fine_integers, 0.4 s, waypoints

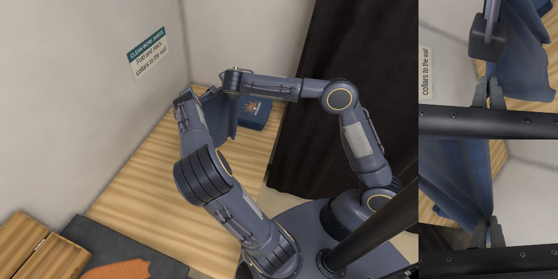R 661 35 420, 73 -29 -62, 68 19 71, 6. L 615 204 419, 72 -32 -61, -68 -19 -71, 5. Base. Camera -70 398 980, 64 -22 -74, -38 -92 -5
66082,3474,41962,15566,16568,3995,627,61548,20396,41926,-18645,17824,-11956,475,0,0,0

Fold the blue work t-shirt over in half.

66397,3433,41790,15561,16583,3975,70,61862,20380,41782,-18669,17823,-11945,0,7588,-729,702
